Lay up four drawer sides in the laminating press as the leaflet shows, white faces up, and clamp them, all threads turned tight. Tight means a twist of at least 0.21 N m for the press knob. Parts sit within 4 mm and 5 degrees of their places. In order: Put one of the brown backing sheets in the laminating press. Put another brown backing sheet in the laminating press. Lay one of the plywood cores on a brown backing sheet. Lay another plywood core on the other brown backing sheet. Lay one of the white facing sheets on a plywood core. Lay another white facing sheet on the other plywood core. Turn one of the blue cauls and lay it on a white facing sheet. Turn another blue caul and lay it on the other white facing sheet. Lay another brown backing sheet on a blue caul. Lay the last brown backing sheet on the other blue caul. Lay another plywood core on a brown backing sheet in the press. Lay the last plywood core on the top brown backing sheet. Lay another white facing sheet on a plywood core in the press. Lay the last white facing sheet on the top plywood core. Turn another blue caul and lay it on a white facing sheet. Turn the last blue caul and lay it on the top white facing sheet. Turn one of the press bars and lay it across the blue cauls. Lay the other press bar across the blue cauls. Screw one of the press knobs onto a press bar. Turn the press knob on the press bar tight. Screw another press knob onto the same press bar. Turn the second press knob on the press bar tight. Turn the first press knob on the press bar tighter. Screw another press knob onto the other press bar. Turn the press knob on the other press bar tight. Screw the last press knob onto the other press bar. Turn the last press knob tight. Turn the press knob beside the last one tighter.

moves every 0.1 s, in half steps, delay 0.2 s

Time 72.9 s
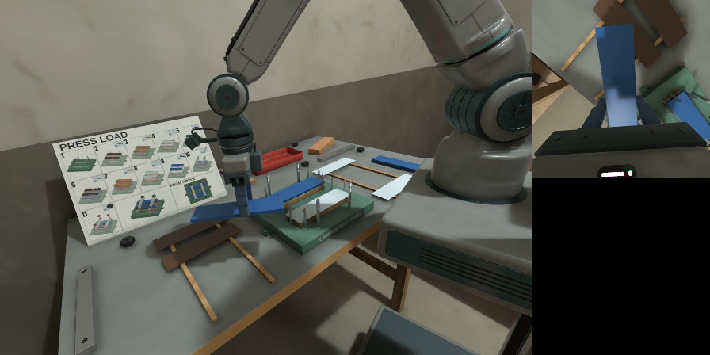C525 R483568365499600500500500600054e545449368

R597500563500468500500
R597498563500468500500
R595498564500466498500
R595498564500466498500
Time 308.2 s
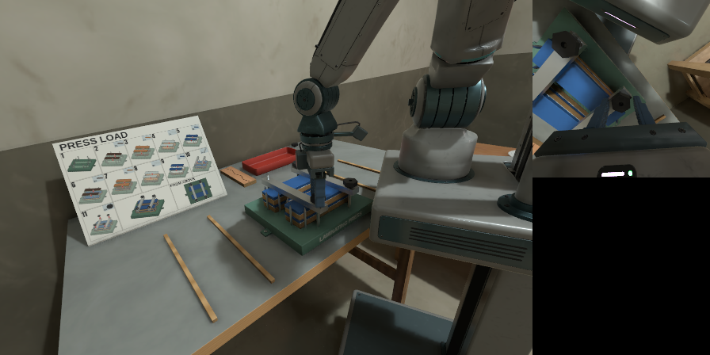C525 R521574374499600499501499400043e567447344

R501498504500390498500
R500500502498384500500
R500500500500382500500
R500498500500382500500
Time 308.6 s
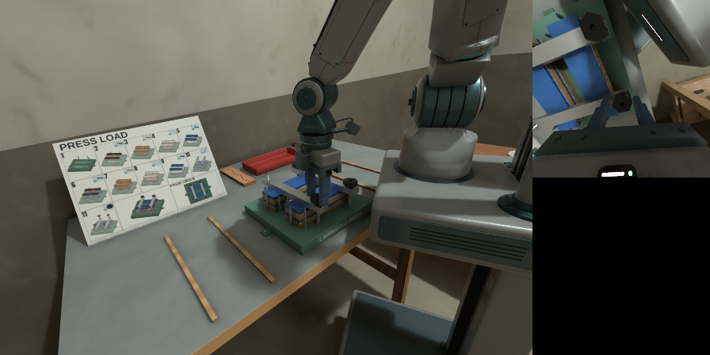C525 R521574375500600500547500412043e566444350

R500498500500384500500
R500500500500384498500
R502500500500384498500
R500500500498382500500
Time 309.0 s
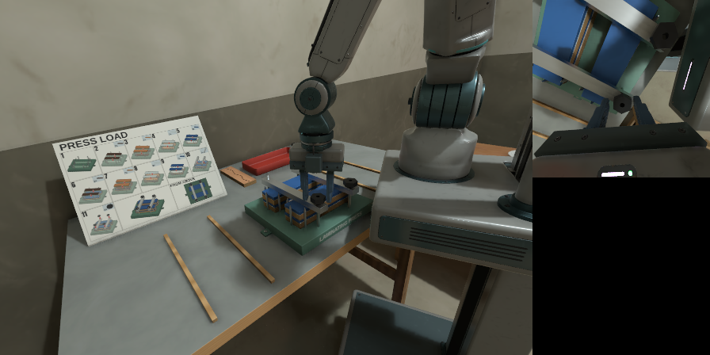C525 R521574375500600500597500476043e565440361

R500500502498382500500e496494528
R500500502500384500500
R502500498500384498500
R500500500500384498500
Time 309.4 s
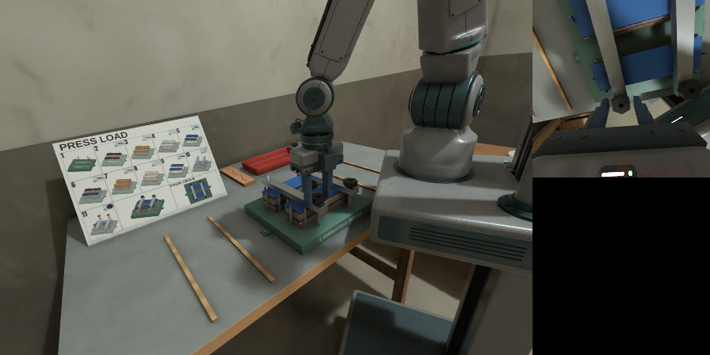C525 R521574375499600500583501556043e564438368

R500500502500382500500
R500498500498382500500
R500498498498384500500
R500500500500384500500
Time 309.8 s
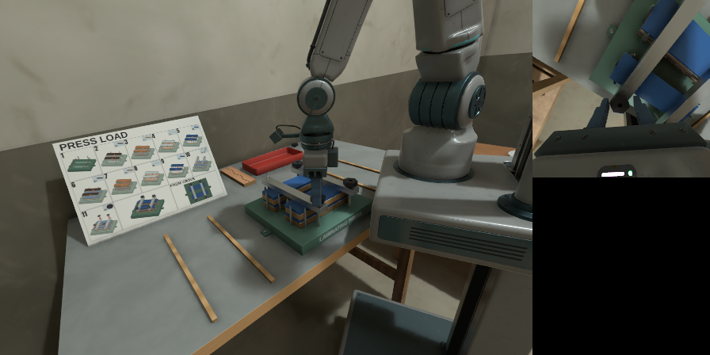C525 R521574375500600500514500599043e563438373

R500502500500382500500
R500500500500386500500
R500500500500422500500
R502500500500466500500
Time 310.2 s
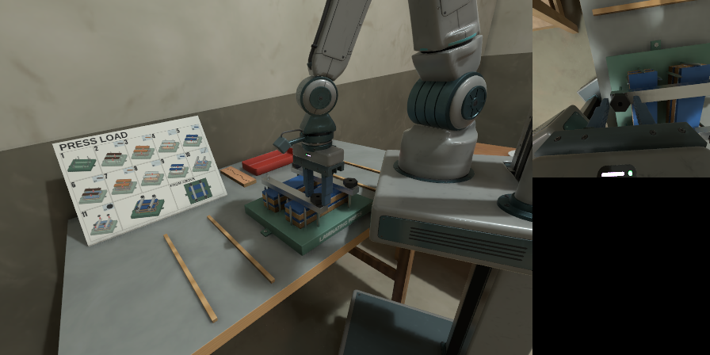C525 R521574375500600500436500576043e562437378

R502500500
hold
R500500502500500500473
R500500500
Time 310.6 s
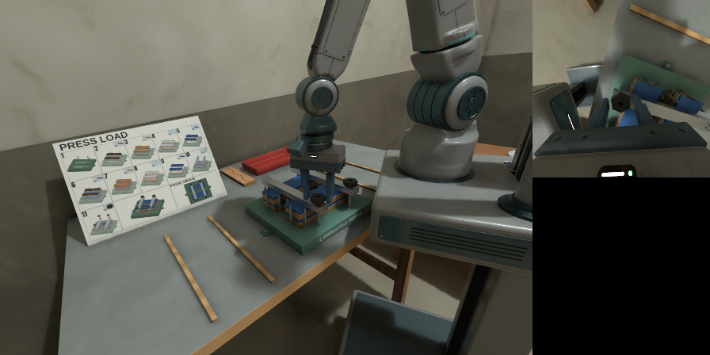C525 R521574375500600500413500549043e562437380

hold
hold
R498500500500504500500
R498500500500536500500
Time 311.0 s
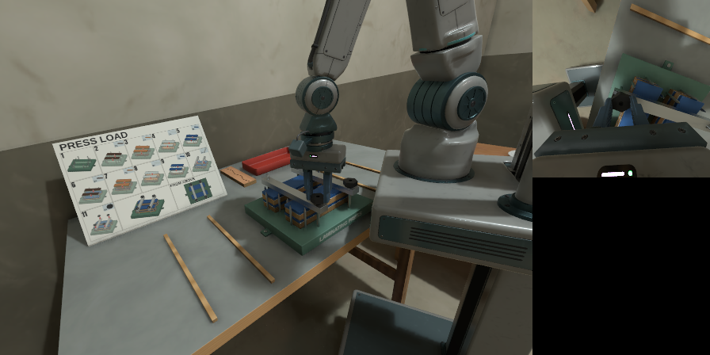C525 R522574375500600500413500549030e562437380

R498500500500576500500e504500479
R498500500500600500500
R496500501502606500500
R497500503502608500500
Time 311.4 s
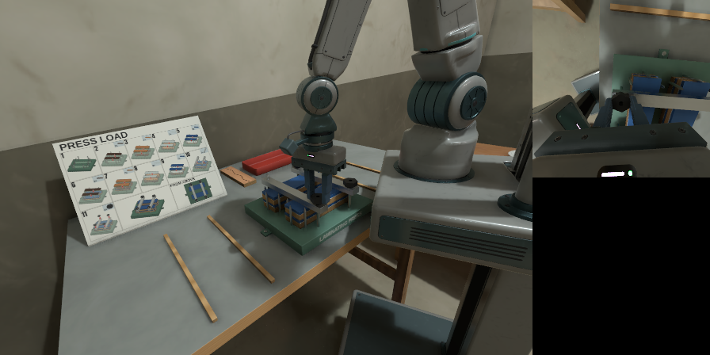C525 R522574374500600500434500575030e562437379

R497498503502610500500
R497498503502610500500
R497498503502610500500
R497498505502610500500
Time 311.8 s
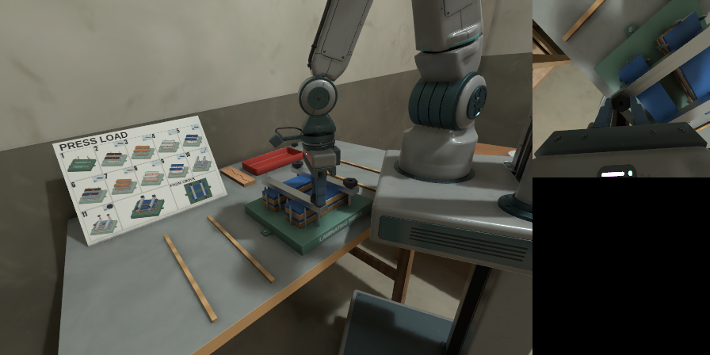C525 R522574374500600500504500600030e563437375

R497498505502610500500
R497498507502608500500
R497498507502608500500e505506464
R497498507502610500500
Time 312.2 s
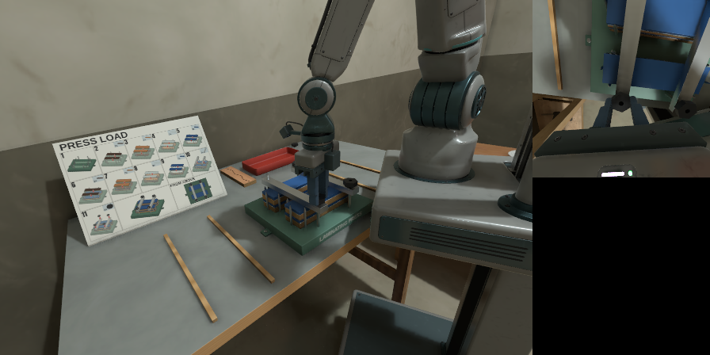C525 R522574374500600499572501569030e564438370

R498498509502610500500
R498498509502610500500
R498498509502610498500
R500498508502610498500
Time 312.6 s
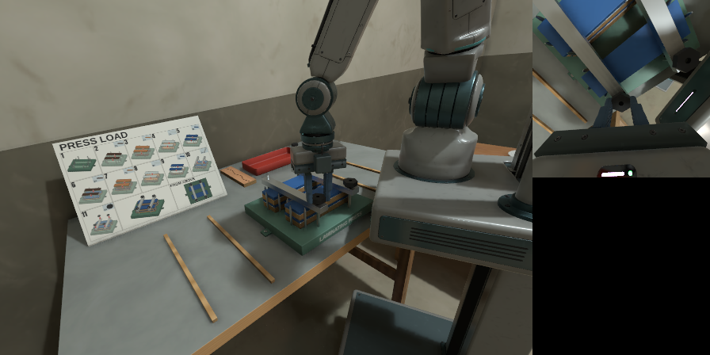C525 R521574374499600499600501500030e564439364

R500498508502608498500
R500498508502608498500e507518447
R502498508502610498500e508522441
R502498508502610498500
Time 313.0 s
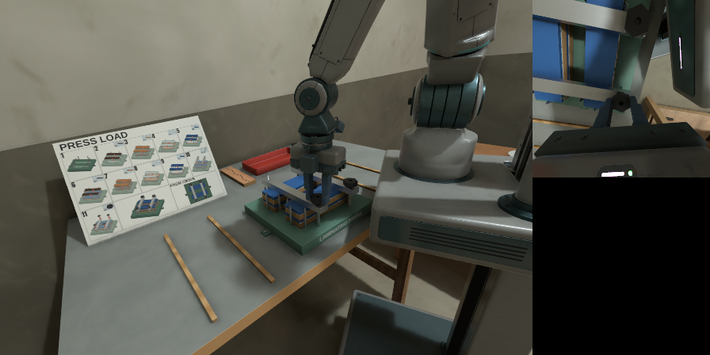C525 R521574374499600499572500431030e565441357

R501498506502606498500
R501498506502574498500
R501498506502534498500
hold
